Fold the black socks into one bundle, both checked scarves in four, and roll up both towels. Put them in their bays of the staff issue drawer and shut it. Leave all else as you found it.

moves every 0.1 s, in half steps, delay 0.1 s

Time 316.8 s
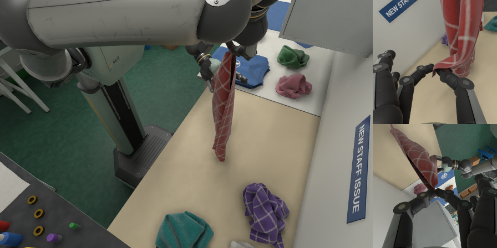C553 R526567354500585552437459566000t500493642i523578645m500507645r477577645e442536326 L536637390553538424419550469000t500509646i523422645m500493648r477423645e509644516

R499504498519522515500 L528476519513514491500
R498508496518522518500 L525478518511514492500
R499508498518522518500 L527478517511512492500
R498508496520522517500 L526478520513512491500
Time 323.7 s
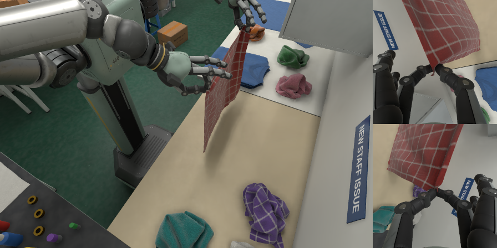C553 R510598355568573512572431513000t500494642i523578645m500506645r477577645e397537306 L552599433529572437468569565000t500509646i523422645m500493647r477423645e514585538

R496496500500510509500 L495496498507482505500
R494498501500510509500e523492508 L494496501508480507500
R495496503500510509500 L494496501506480508500
R496496502500510509500e524494508 L496496500505482506500
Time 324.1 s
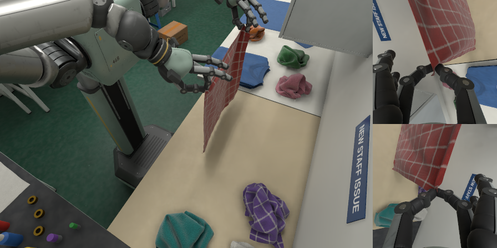C553 R510598355563577507577437507000t500494642i523578645m500506645r477577645e401535308 L551598434533577446456563564000t500509646i523422645m500493647r477423645e515577535

R496496502500510509500 L496496500507482505500
R496498500500510509500 L496496500507480505500
R496496500500510509500 L496496500507480505500
R495496503500510509500 L494496501508482507500
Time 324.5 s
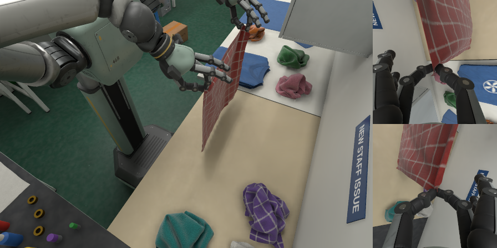C553 R509598355558582502582442501000t500494642i523578645m500506645r477577645e405533311 L551598434537581455444558559000t500509646i523422645m500493647r477423645e514567532

R495496503498510510500 L494494501506482508500
R496498500498510510500 L496496500505480506500
R496498500500510509500 L496498502507480505500
R496498500500510509500 L496496502507482505500
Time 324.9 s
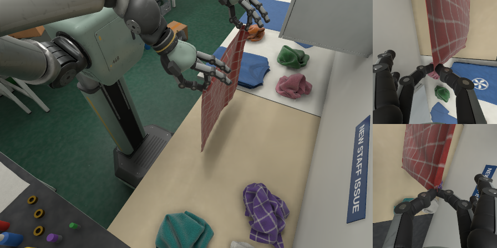C553 R509598356552586498585448495000t500494642i523578645m500506645r477577645e409529315 L551598434538585465433552553000t500509646i523422645m500493647r477423645e513557528

R496498500500510509500 L496494500507480505500
R496496502500510509500 L496496500507480505500
R496496502500510509500 L496496500507482505500
R494498501500510509500 L496496500505482506500e488458473
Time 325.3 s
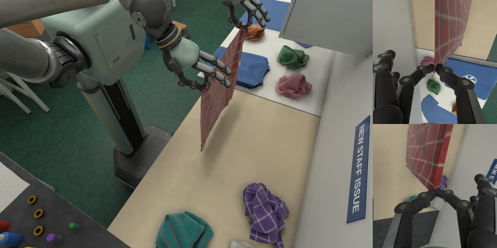C553 R508597356546589494588454489000t500495642i523578645m500506645r477577645e412527318 L551598435539589475424546545000t500509646i523422645m500493647r477423645e511547523

R496498500500506504500 L496498500505490504500
L496498500
L496498500500500500500
hold
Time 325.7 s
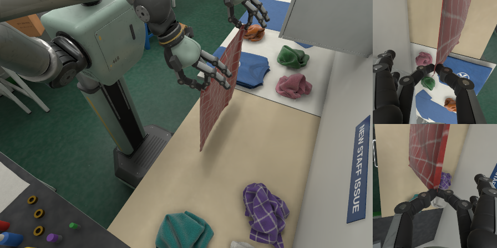C553 R508597356542591492589458484000t500495642i523578645m500506645r477577645e414525320 L550597435538591481419542540000t500509646i523422645m500493647r477423645e509542519

L498498501
hold
R497500499
hold
R497500499
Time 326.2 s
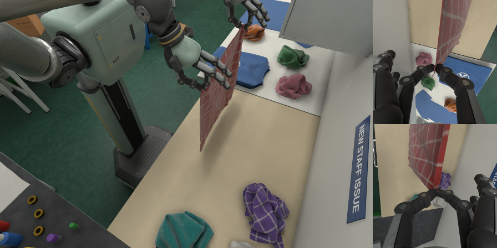C553 R508597356542591492589458484000t500495642i523578645m500506645r477577645e414525320 L550597435538591481419542540000t500509646i523422645m500493647r477423645e509542520

hold
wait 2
R487502505 L487500505e493496504
R478504509499500503500 L476502510501500502500e488494511
R474504511 L473502512501502502500e486494512
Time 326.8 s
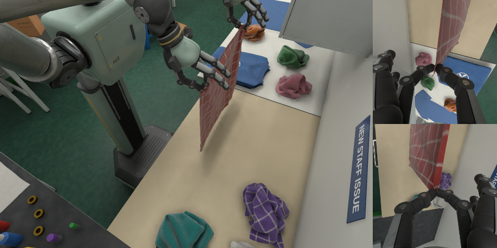C553 R507598356541591492589458484000t500495642i523578645m500506645r477577645e414525320 L549598436538591481419542540000t500509646i523422645m500493647r477423645e509542520

R477504512501500502500 L477502512501502502500e488494511
R481506510501500502500 L482504509501502502500e489494508
R485506506502498504500 L485506506502502504500e491494505
R488508504 L487506505e491496505
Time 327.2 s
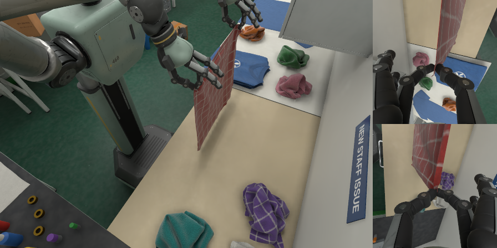C553 R502599359540591492590459485000t500495642i523578645m500506645r477577645e412525320 L545599438536591481419541542000t500509646i523422645m500493647r477423645e506540523

R488508504499500503500 L488506504501502502500e493496504
R488508504499500503500 L490506503501502502500e496498502
R491508505 L491508505
R495510503501500502500 L495508503501502502500
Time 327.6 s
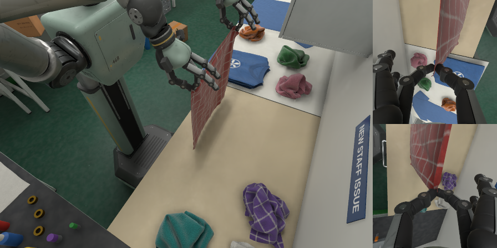C553 R501601359538592493591461485000t500495642i523578645m500506645r477577645e412525320 L543601439534592482419539543000t500509646i523422645m500493647r477423645e504540524

R497510499 L498508501
R501512497501498502500 L500510500501500502500
R503512496 L501512497
R506514495 L506512495
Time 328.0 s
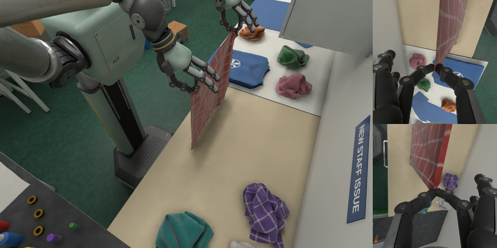C553 R501604359537593494592463486000t500495642i523578645m500506645r477577645e413526319 L543603439533593482418537544000t500509646i523422645m500493647r477423645e505541524

R511514492 L511512492
R515514490e515502503 L517514489
R519516488 L519516488
R520516487 L519516490
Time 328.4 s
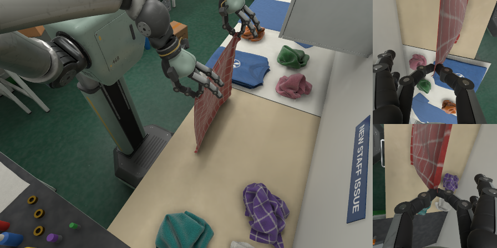C553 R504607358537593494592463486000t500495642i523578645m500506645r477577645e416527319 L546607437533593482418537544000t500509646i523422645m500493647r477423645e507541522

R520516487 L521518489
R520518487 L520518487
R519518488 L520516487
R519518488498500496500 L519518488498502496500
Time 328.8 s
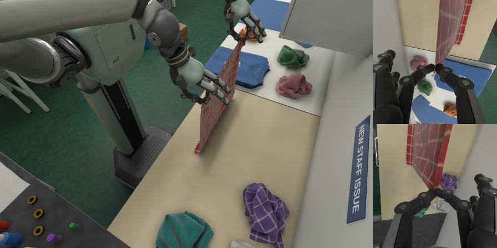C553 R509612355537593494592463486000t500495642i523578645m500506645r477577645e420529318 L552611434533593482418537544000t500509646i523422645m500493647r477423645e510542519

R519518488498500492500 L519518490495504491500
R520520487499500489500 L519520490494504489500
R522522486499500489500 L521520489494504492500
R524522485497500490500e512512493 L524522485495504491500
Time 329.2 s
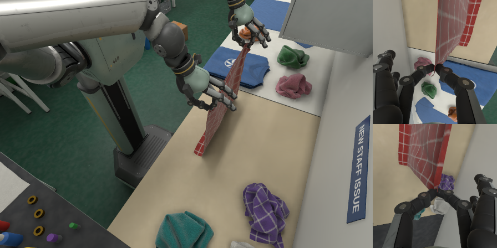C553 R514616352542590493589457486000t500495642i523578645m500506645r477577645e423532316 L557615432537590479422543545000t500509646i523422645m500493647r477423645e512545519

R523522483497500490500e512512493 L526524484495504491500
R524524485499500489500e513516491 L525524487495504491500
R524524485499500489500 L525522487493504490500
R523524483499498489500 L524522485493504490500e518530500
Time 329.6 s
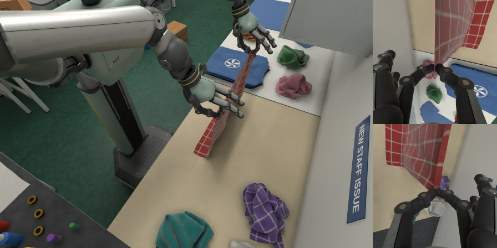C553 R521622349549587492586451487000t500495642i523578645m500506645r477577645e425535315 L563621428542587474426549545000t500509646i523422645m500493647r477423645e515548518

R523522483499498489500e515534481 L525524487495504491500e521536498
R523524483497500490500e519542476 L523524488495504491500e519532497
R523524483497500490500 L522524486495504491500e515526499
R522524486 L522522486e517524493
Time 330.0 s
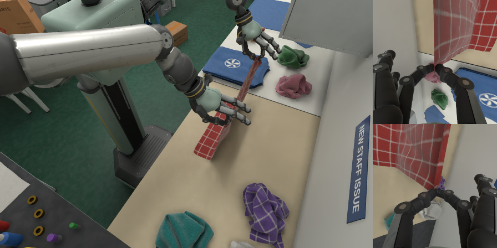C553 R527627345555583491582445488000t500494642i523578645m500506645r477577645e428542311 L569626425546583469430556545000t500509646i523422645m500493647r477423645e519555519

R520522487 L521522489
R520522487 L521522489499500498500
R520524487 L520524487
R520524487 L520524487
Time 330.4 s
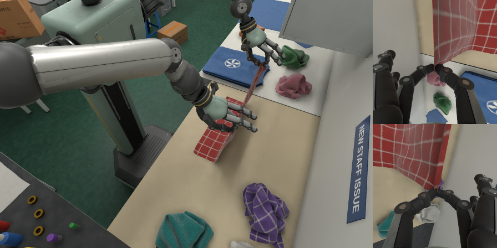C553 R532632343556582491582443489000t500494642i523578645m500506645r477577645e432546309 L574632422548582468432557545000t500509646i523422645m500493647r477423645e522559516

R520524487e520532492 L522522486
R519522485e519540488 L520522487
R519524485e519534492 L519524490
R520524487 L519524490
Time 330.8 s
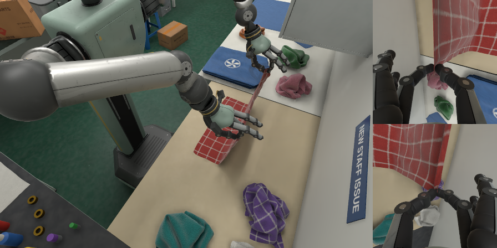C553 R537638340556582492582443489000t500494642i523578645m500506645r477577645e436552308 L579637419548582468432557545000t500509646i523422645m500493647r477423645e525561513

R520524487 L519522490e518526482
R519524488 L519522490e517526484
R519524488 L519524490e515520481
R519524488 L519524488
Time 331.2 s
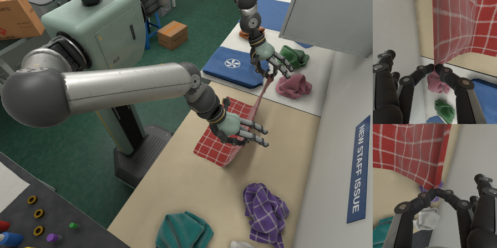C553 R542644337557582492581443489000t500494642i523578645m500506645r477577645e439557308 L584643417548582468432557545000t500509646i523422645m500493647r477423645e528565509

R516526487 L519524488
R517524489 L519522488
R515522490 L516522492
R508514494 L509514495
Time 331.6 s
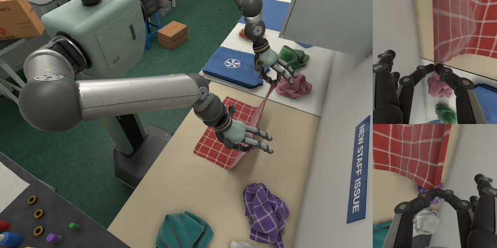C553 R547649335557582492581443489000t500494642i523578645m500506645r477577645e443561308 L589649414548582468432557545000t500509646i523422645m500493647r477423645e530568506

hold
hold
hold
R497496499500502500500
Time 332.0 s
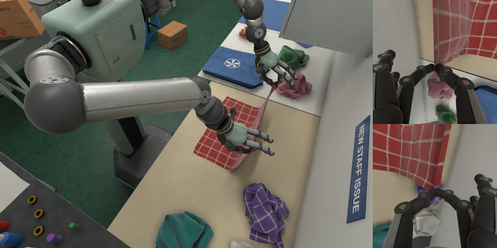C553 R547651334557582492581443489000t500494642i523578645m500506645r477577645e444562308 L590650414548582468432558545000t500509646i523422645m500493647r477423645e531569505

hold
hold
L500498500
hold
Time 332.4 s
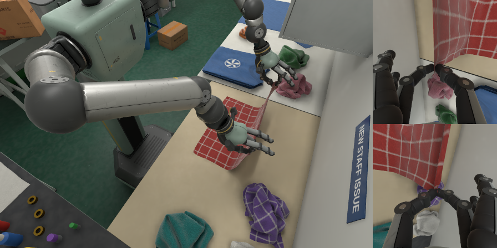C553 R548651334556582491581443488000t500494642i523578645m500506645r477577645e444562308 L590650414548582468432558545000t500509646i523422645m500493647r477423645e531569505

hold
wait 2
R497516506 L496514505
R496532514 L494530510
R494536514 L490536512
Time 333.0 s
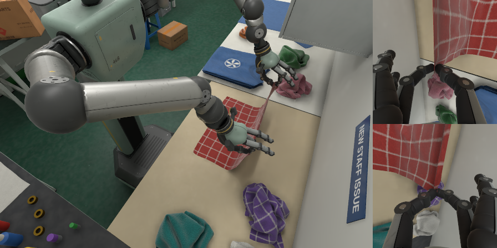C553 R547652334557582491581443488000t500494642i523578645m500506645r477577645e445563308 L590651414548582468432558545000t500509646i523422645m500493647r477423645e531570505

R491528514e511512503 L488530511
R484522513498498496500e502506499 L481522512499502498500
R477518512500498496500 L476516510498504496500
R471514513500498496500 L473512512496504497500e494506519
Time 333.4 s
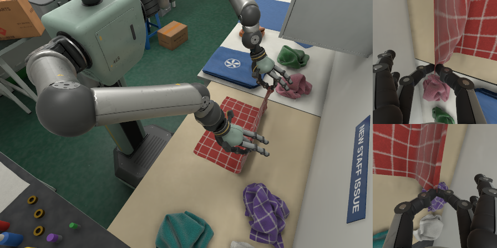C553 R546659337557582491581442489000t500494642i523578645m500506645r477577645e446565309 L588658416548582468432558545000t500509646i523422645m500493647r477423645e531573507

R468512512500498496500 L470510516496504497500
R467510515500498496500e486522482 L467508515497506495500
R464510517499498494500e482530478 L464510517497506495500
R462510518e484524482 L463512520498504496500e488524533
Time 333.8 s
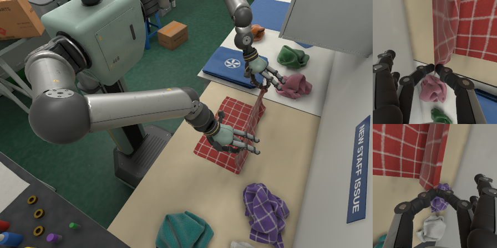C553 R540662341560580492579440490000t500494642i523578645m500506645r477577645e443568305 L582661419549579464435561546000t500509646i523422645m500493647r477423645e529575514

R462510518500498496500e487516489 L463510520498504496500e488532538
R466510518500498496500 L465510519498504496500
R465514516500498496500 L466514518496504497500
R467516515 L467516515
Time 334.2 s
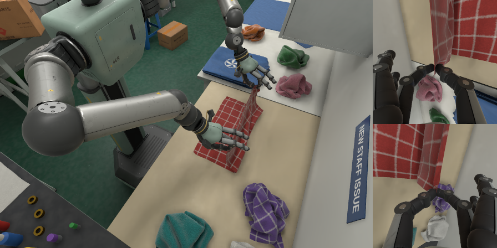C553 R532665345563578493577437492000t500494642i523578645m500506645r477577645e439572302 L574664424550577462439563547000t500509646i523422645m500493647r477423645e525580522

R470520516499500498500 L469518514499502498500
R472522515 L471520513
R472524515 L469524514
R469526514 L470526516
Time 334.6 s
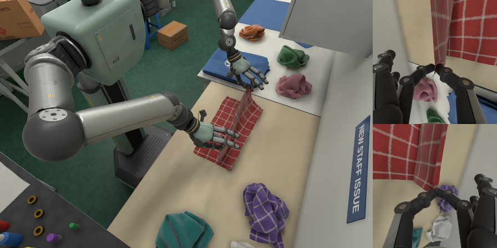C553 R526669348564577493576436492000t500494642i523578645m500506645r477577645e439575301 L568668427551576460440565547000t500509646i523422645m500493647r477423645e523584527

R469528514 L470528516
R471528513e495538491 L471528513e493524513
R473530512 L473528512e493526513
R474530511 L474526511e494518510
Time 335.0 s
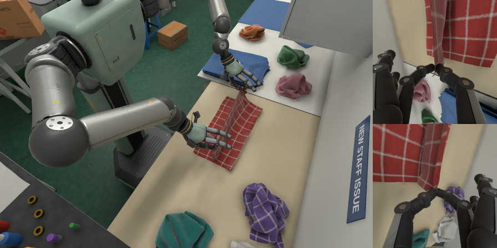C553 R520675351564577493576436492000t500494642i523578645m500506645r477577645e438580299 L562675430551576460440565547000t500509646i523422645m500493647r477423645e521588530

R476528510 L475528513
R477528512 L477530512
R476530510 L476532510
R480530508 L478530509
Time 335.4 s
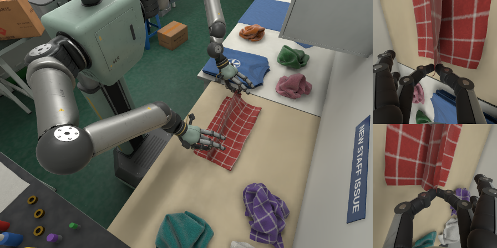C553 R515682354564577493576436492000t500494642i523578645m500506645r477577645e438586299 L557681433551576460440565547000t500509646i523422645m500493647r477423645e519592533

R481530508 L479532511e493522508
R481532508e496534497 L479534511e492522506
R483530507e487542493 L482530509e496516502
R488518502e486534496 L488518504e497510499
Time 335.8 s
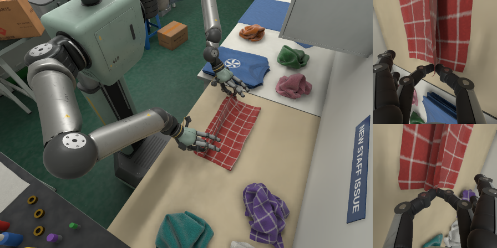C553 R511689356564577493576436492000t500494642i523578645m500506645r477577645e438592298 L553689435551576460440565547000t500509646i523422645m500493647r477423645e517596534

R496504500500500500500
hold
R498498501 L498498501
hold
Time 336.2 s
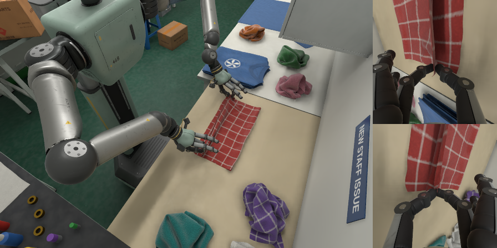C553 R510691356564577493576436492000t500494642i523578645m500506645r477577645e436596298 L552691436551576460440565547000t500509646i523422645m500493647r477423645e517598534

hold
L497498499
R497498499
R496500500 L496500500
R491502505 L491502505
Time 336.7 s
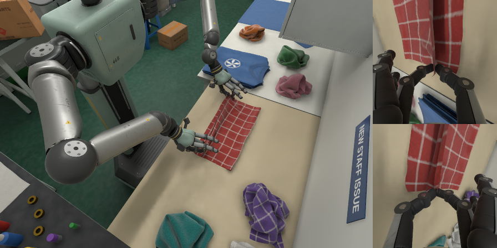C553 R510691356564577493576436492000t500494642i523578645m500506645r477577645e436596298 L551691436551576460440565547000t500509646i523422645m500493647r477423645e517598534

R488504507 L488504507
R486504507 L486504507
R486504507 L486504507
R488506507 L488504507
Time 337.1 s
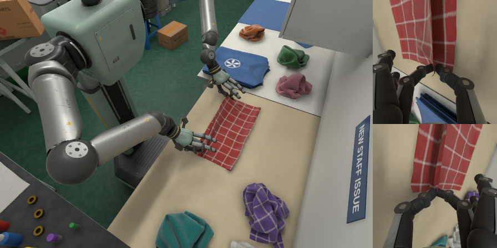C553 R507692358564577493576436492000t500494642i523578645m500506645r477577645e436597298 L549692437551576460440565547000t500509646i523422645m500493647r477423645e516598535

R487506505 L488504507
R488504504 L487504505e493510508
R489504506 L488504504e494510505
R489504506 L489504506e495508503
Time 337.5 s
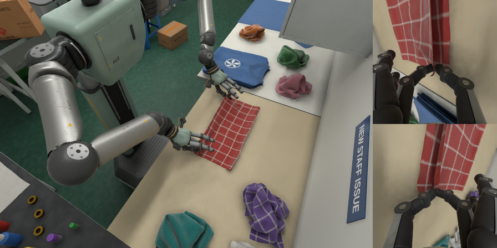C553 R505694359564577493576436492000t500494642i523578645m500506645r477577645e436599298 L547694438551576460440565547000t500509646i523422645m500493647r477423645e514599537

R488504504 L491504505
R488506504 L489504506
R490504503 L490504503
hold
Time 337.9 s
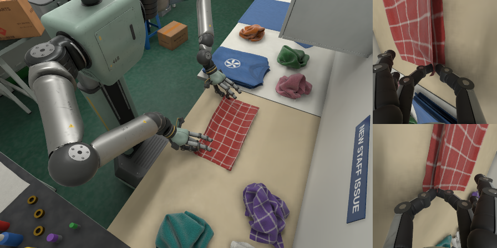C553 R503695360564577493576436492000t500494642i523578645m500506645r477577645e435600298 L545695440551576460440565547000t500509646i523422645m500493647r477423645e513601538

hold
L498498501
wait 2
R501498502501500506500 L496498497505502506500
R501498502502500512500t500514492i500503498m500475484r500504498 L499498498508500511500t500478487i500496498m500532480r500496498
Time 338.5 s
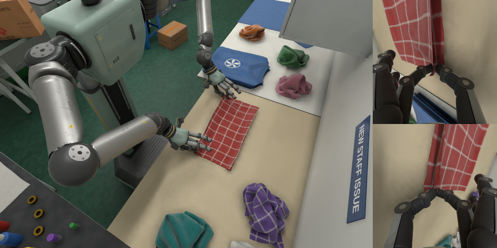C553 R503695360563577493577436492000t500494642i523578645m500506645r477577645e435600298 L545696440550577460439564548000t500509646i523422645m500493647r477423645e513601538

R502498499501500515500t500502498i500513493m500490494r500515492 L502498499511500512500t500492494i500487493m500514492r500486492
R500498500502500517500t500490502i500518489m500506500r500516491 L500498500511500512500t500506498i500482489m500495498r500484491
R500498500502500517500t500487503i500518489m500511502r500518489 L500496500511500512500t500509499m500489500r500481488
R500498500502500517500t500486503i500514490m500511501r500514490 L498496501512500514500t500510499i500487490m500487500r500486490
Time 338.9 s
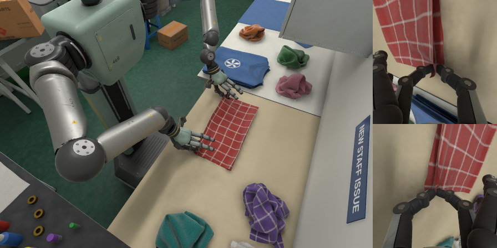C553 R503695360554584494584446491001t500490643i523591638m500509645r477591638e439598300 L545696439542584466434554552001t500511645i523409638m500492645r477409638e517599534

R499498498502500517500t500491502m500508501 L500498500511500512500t500507500i500491493m500491501r500491493
R500498500501500515500t500497500m500503500 L499500498511498512500t500505500m500497500
R498498501501500515500m500500501 L499498498512498514500t500504501
R500498500501502515500t500501500m500499500 L500498500509500513500i500499499m500501500
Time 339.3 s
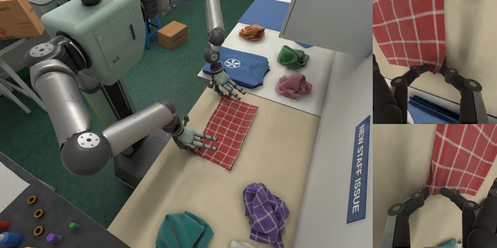C553 R503695360543590495590457491020t500481645i523602630m500518646r477602630e443595302 L545695439534590473429543556018t500517644i523398630m500482646r477397629e522597528

R496498502501500515500 L496498502508500511500t500504501
R491498505502500512500 L491498505506500508500t500503501
R486500507500500509500e515490508 L487500505505500506500t500503502
R482500509500500509500 L481500508506500508500
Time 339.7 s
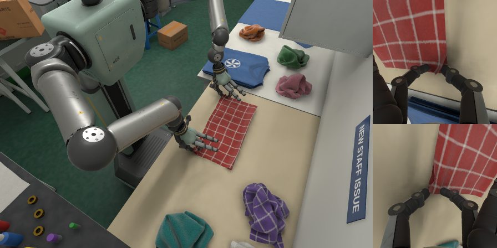C553 R502695361534594496594466490018t500481645i523602630m500517647r477602630e447594304 L544695440527594478426535558019t500519644i523397629m500483646r477397629e525595524

R479500511500500509500 L479500511506500508500
R477500512502500508500 L477500512506500508500
R475500513502500508500 L476500510505500506500
R477500512500500509500 L478500509505500506500e505494488
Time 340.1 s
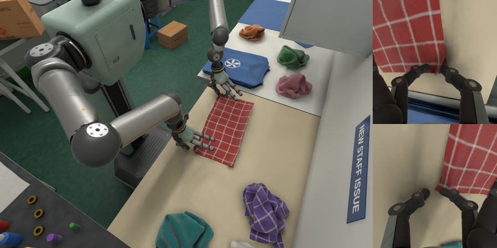C553 R498696363527596496596472490018t500481645i523602630m500517646r477602630e449592306 L540696443521596483424527559018t500519645i523397629m500483646r477397629e525595523

R481498510500500509500 L480500508506500508500e508492485
R484496508502500508500t500498500m500502500 L483498507505502506500t500504501m500498500
R484490504501494506500t500495500m500505500 L486492507505504504500t500508500m500495500
R484480499500490504500t500491500m500509500 L489480508504506503500t500513500m500491500
